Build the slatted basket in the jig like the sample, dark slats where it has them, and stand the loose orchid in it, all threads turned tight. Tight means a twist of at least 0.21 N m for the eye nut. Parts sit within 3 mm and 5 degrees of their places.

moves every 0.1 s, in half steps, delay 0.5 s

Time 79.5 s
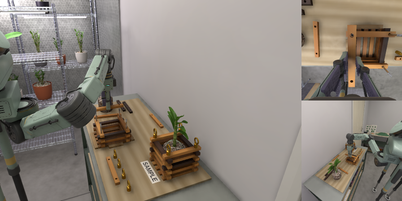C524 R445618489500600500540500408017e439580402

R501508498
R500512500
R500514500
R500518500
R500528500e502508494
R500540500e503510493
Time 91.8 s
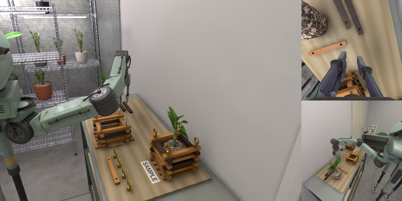C524 R461628530500600499600500502026e453590441

R505530538
R505516515
hold
hold
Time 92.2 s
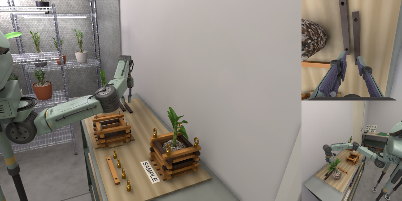C524 R462640552499600499593501536026e452597462

R500500500
hold
R500504500
R499510502
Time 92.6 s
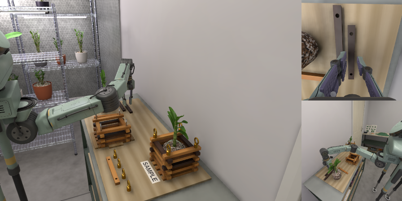C524 R463645559500600500591500540026e450601471

R499518502
R499524502
R500524500
R502518501
R502516501
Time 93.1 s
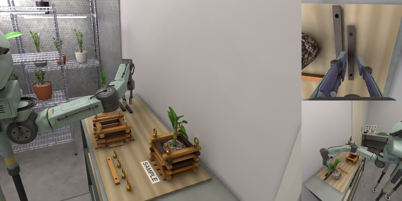C524 R463646559500600501591500540026e450602471

hold
hold
R500504500
R500490500
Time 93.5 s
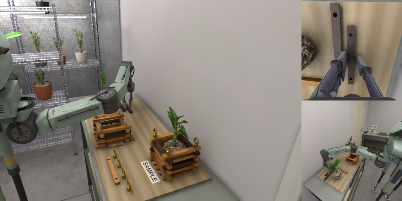C524 R462649560500600501591500540026e451604471

R500474500e495480502
R500462500e493472508
R500472500
R500490500498500499500
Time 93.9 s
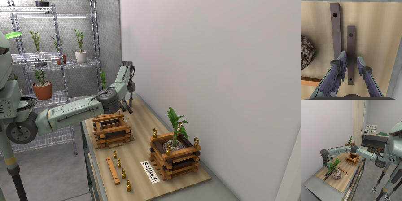C524 R463649560499600501591500540026e451604471

hold
hold
R500512500
R501524503
